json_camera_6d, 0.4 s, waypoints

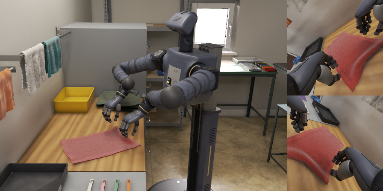R -174 135 1579, -8 96 27, -78 11 -62, 22, tips 15 28 125, 21 65 126, 4 65 125, -13 65 121, -27 67 109. L -73 191 1423, -9 95 31, 96 1 28, 23, tips 15 -28 124, 21 -65 125, 4 -66 125, -13 -66 122, -28 -68 109. Base. Camera 731, 1 -94 -33
{"right": {"position": [-0.174, 0.135, 1.579], "rotation": [0.621, 0.259, -0.740, -0.780, 0.110, -0.616], "gripper": 0.022, "thumb": [0.015, 0.028, 0.125], "index": [0.021, 0.065, 0.126], "middle": [0.004, 0.065, 0.125], "ring": [-0.013, 0.065, 0.121], "little": [-0.027, 0.067, 0.109]}, "left": {"position": [-0.073, 0.191, 1.423], "rotation": [-0.260, -0.322, 0.910, 0.961, 0.005, 0.276], "gripper": 0.023, "thumb": [0.015, -0.028, 0.124], "index": [0.021, -0.065, 0.125], "middle": [0.004, -0.066, 0.125], "ring": [-0.013, -0.066, 0.122], "little": [-0.028, -0.068, 0.109]}, "base": [0.000, 0.000, 0.000]}

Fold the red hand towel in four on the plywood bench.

{"right": {"position": [-0.174, 0.135, 1.579], "rotation": [0.621, 0.259, -0.739, -0.780, 0.111, -0.616], "gripper": 0.031, "thumb": [0.015, 0.024, 0.124], "index": [0.021, 0.070, 0.126], "middle": [0.004, 0.070, 0.125], "ring": [-0.013, 0.070, 0.121], "little": [-0.027, 0.072, 0.109]}, "left": {"position": [-0.073, 0.191, 1.422], "rotation": [-0.260, -0.322, 0.910, 0.961, 0.005, 0.276], "gripper": 0.030, "thumb": [0.015, -0.024, 0.124], "index": [0.021, -0.069, 0.125], "middle": [0.004, -0.070, 0.125], "ring": [-0.013, -0.070, 0.122], "little": [-0.028, -0.072, 0.109]}, "base": [0.000, 0.000, 0.000]}
